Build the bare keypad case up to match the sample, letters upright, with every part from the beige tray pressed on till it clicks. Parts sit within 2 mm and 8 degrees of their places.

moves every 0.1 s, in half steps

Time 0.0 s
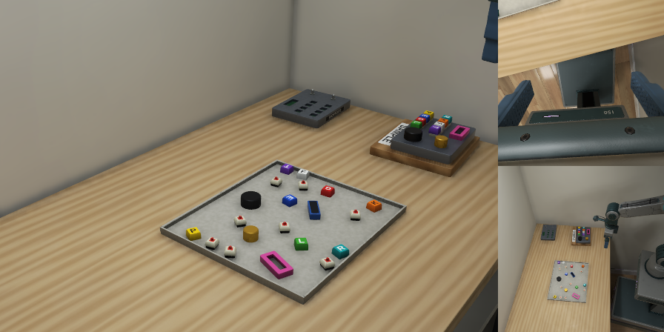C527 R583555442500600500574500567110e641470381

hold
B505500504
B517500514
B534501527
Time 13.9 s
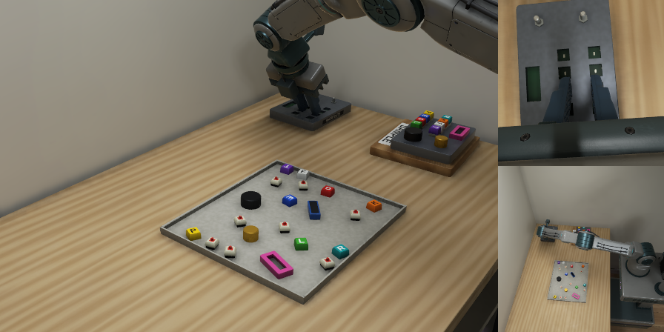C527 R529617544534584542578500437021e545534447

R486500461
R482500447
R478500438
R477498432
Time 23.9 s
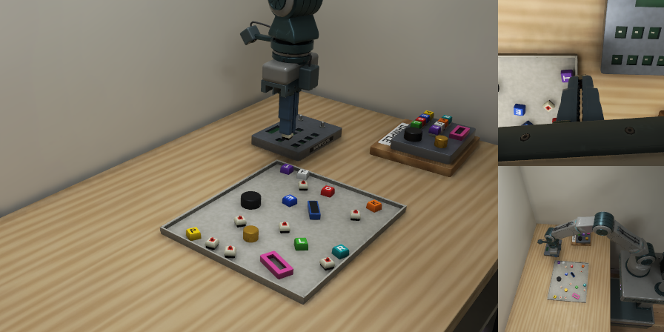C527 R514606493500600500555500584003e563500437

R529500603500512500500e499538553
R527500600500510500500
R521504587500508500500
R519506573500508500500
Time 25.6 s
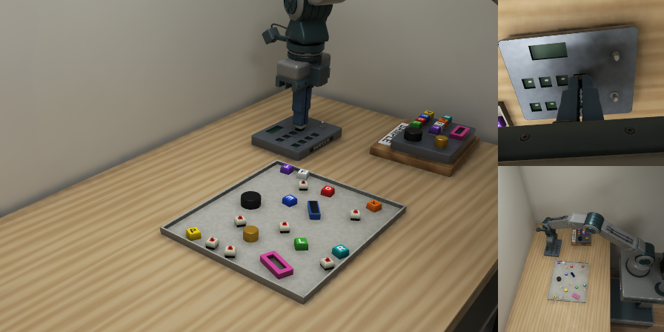C527 R522614520500600500564500577003e562515454

R500514500
R500522500
R500528500
R500534500
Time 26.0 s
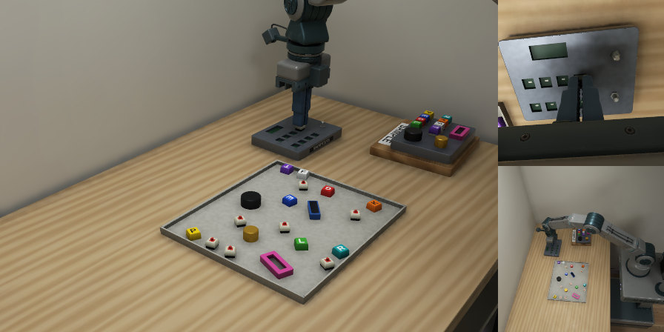C527 R522614520500600501564499577003e562515454

R500534500497500499500
R500532500
R500520500
R500508500
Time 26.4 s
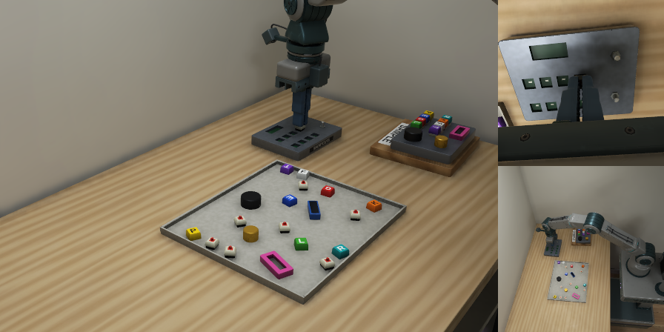C527 R522614520500600501564500577003e562516454

R500506500
R500504500
hold
hold
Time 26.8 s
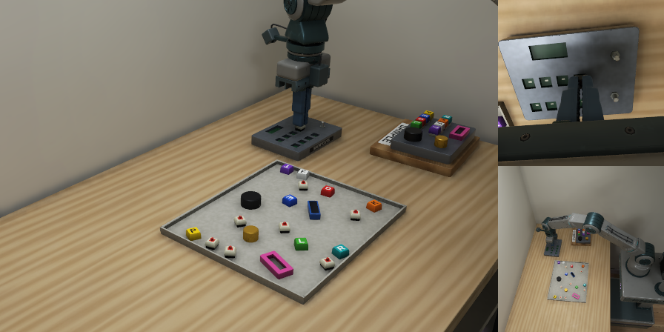C527 R522614520500600500564500577003e563515454

R499500498
R499496498
R500494500
R500492500
hold
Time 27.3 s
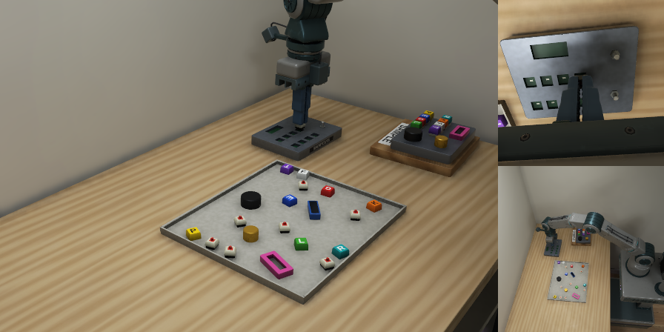C527 R522613520500600500564500577003e563515454

hold
hold
R500504500
R501508502
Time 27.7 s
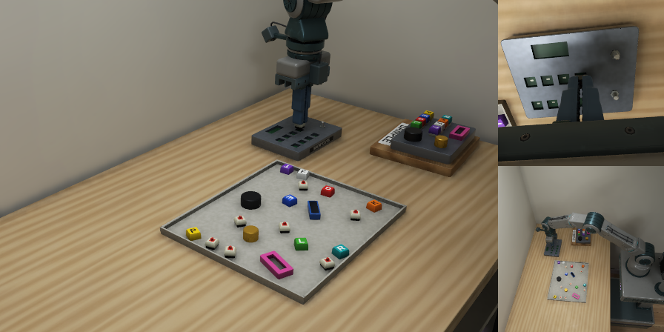C527 R521614520500600500564500577003e563515454

R501510502
R500510500
R500514500
R500520500
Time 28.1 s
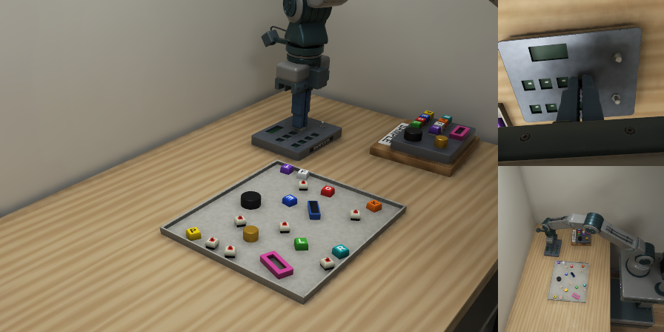C527 R521616520500600500564500577003e562516454

R500522500
R500526500
R500528500
R500526500
R500512500
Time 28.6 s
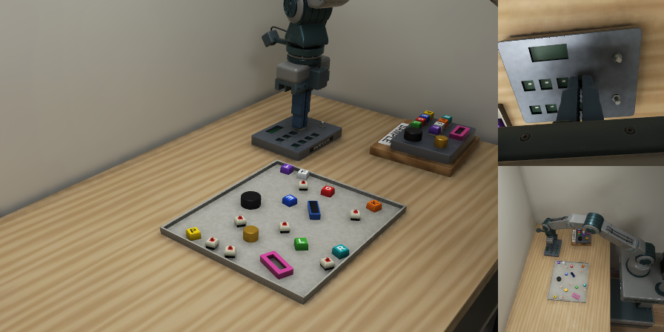C527 R521616520499600500564500577003e562516455

R500498500
R501496502
hold
R501494502
hold
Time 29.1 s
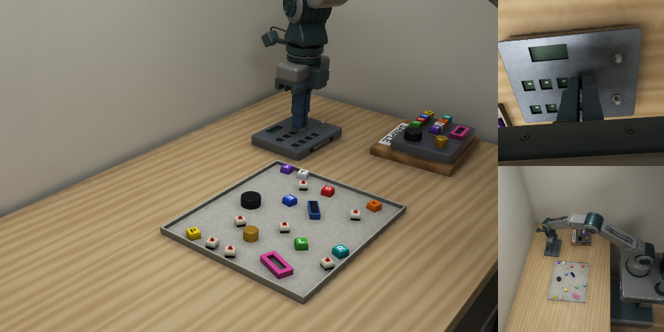C527 R521616520500600500564500577003e562516455

R501494502500500500510
R500494500500500500506
hold
hold
